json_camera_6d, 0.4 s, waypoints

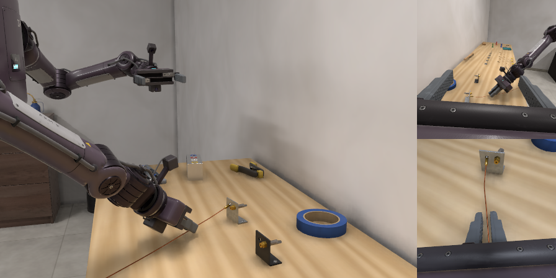R -44 193 854, 53 52 67, 73 12 -67, 12. L -130 -170 1109, 40 24 -89, -92 10 -38, 110. Camera 373, -1 -98 -19
{"right": {"position": [-0.044, 0.193, 0.854], "rotation": [0.429, -0.847, 0.313, 0.732, 0.124, -0.670], "gripper": 0.012}, "left": {"position": [-0.130, -0.170, 1.109], "rotation": [-0.001, -0.966, -0.258, -0.918, 0.103, -0.383], "gripper": 0.110}}

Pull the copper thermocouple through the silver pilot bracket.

{"right": {"position": [-0.043, 0.201, 0.855], "rotation": [0.431, -0.846, 0.314, 0.733, 0.125, -0.668], "gripper": 0.012}, "left": {"position": [-0.131, -0.171, 1.109], "rotation": [-0.002, -0.966, -0.258, -0.918, 0.104, -0.382], "gripper": 0.110}}
